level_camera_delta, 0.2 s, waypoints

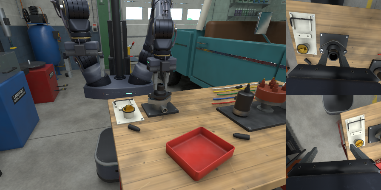R -219 170 576, 0 100 0, 99 0 11, 110. L 74 234 608, 0 100 0, 96 0 27, 34. Base. Camera 1187, 0 41 91, 100 0 0

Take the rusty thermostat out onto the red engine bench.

R513502502500493500460 L500489500500500500490 B500500500
